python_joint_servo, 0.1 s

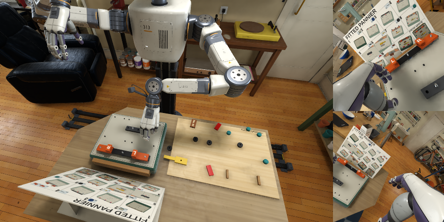R joints 114 69 -68 128 -87 101 -122, 408 -265 451, 0 0 -100, 100 0 0, 96, tips 15 -12 123, 21 106 124, 4 106 125, -13 107 122, -28 104 102. L joints 77 30 -91 112 40 -82 84, 537 49 144, 1 0 -100, -100 2 -1, 45, tips 15 -17 124, 23 -76 125, 6 -77 125, -10 -41 64, -22 -40 58. Torso joints 784. Base. Camera 889 216 772, -61 -13 -78, -21 98 -1
right.servo_j([1.991, 1.208, -1.185, 2.232, -1.527, 1.756, -2.129])
right.gripper.move(0.096)
right.move_thumb(0.015, -0.012, 0.123)
right.move_index(0.021, 0.106, 0.124)
right.move_middle(0.004, 0.106, 0.125)
right.move_ring(-0.013, 0.107, 0.122)
right.move_little(-0.028, 0.104, 0.102)
left.servo_j([1.350, 0.531, -1.586, 1.953, 0.692, -1.433, 1.472])
left.gripper.move(0.045)
left.move_thumb(0.015, -0.017, 0.124)
left.move_index(0.023, -0.076, 0.125)
left.move_middle(0.006, -0.077, 0.125)
left.move_ring(-0.010, -0.041, 0.064)
left.move_little(-0.022, -0.040, 0.058)
torso.move(0.784)
base.move(0.000, 0.000, 0.000)

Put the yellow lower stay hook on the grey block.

right.servo_j([1.991, 1.207, -1.185, 2.232, -1.527, 1.758, -2.128])
left.servo_j([1.353, 0.668, -1.578, 1.957, 0.715, -1.332, 1.370])
left.move_thumb(0.015, -0.016, 0.124)
left.move_middle(0.006, -0.076, 0.125)
